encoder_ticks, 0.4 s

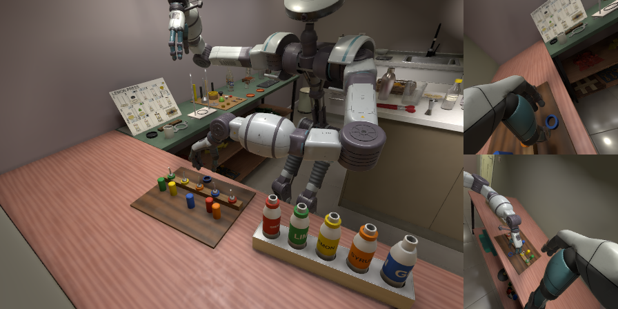R joints 96 73 -31 114 105 -95 2, 539 -365 516, 0 0 -100, 74 68 0, 119, tips 21 -14 152, 30 130 154, 6 130 155. L joints 93 32 -83 104 71 -54 4, 661 -81 91, 0 1 -100, -39 92 1, 49, tips 21 -23 153, 34 -93 155, 9 -92 154. Torso joints 492. Base. Camera 1130 661 677, -55 -66 -52, -75 66 -4
3139,2874,1699,3348,3240,966,2074,119,21,-14,152,30,130,154,6,130,155,3104,2418,1105,3234,2861,1430,2097,49,21,-23,153,34,-93,155,9,-92,154,492,0,0,2048

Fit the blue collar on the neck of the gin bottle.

3139,2874,1700,3347,3241,967,2074,119,21,-14,152,30,130,154,6,130,155,3083,2409,1088,3217,2834,1460,2098,49,21,-23,153,34,-93,155,9,-92,154,491,0,0,2048
